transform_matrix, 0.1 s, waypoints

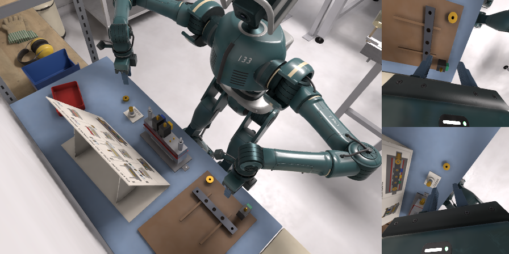R 390 -272 158, 1 0 -100, -72 -69 -1, 36. L 388 318 134, 0 0 -100, -100 -1 0, 62. Base. Camera 759 438 984, -41 -38 -83, -74 67 6
right matrix: 0.694 -0.720 0.010 0.390 -0.720 -0.694 0.001 -0.272 0.006 -0.008 -1.000 0.158; gripper: 0.036
left matrix: 0.007 -1.000 -0.001 0.388 -1.000 -0.007 0.003 0.318 -0.003 0.001 -1.000 0.134; gripper: 0.062
base: 0.000 0.000 0.000

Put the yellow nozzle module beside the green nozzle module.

right matrix: 0.700 -0.714 0.008 0.389 -0.714 -0.700 0.002 -0.272 0.005 -0.007 -1.000 0.158
left matrix: 0.011 -1.000 -0.001 0.394 -1.000 -0.011 0.007 0.253 -0.007 0.001 -1.000 0.172
base: 0.000 0.000 -0.001
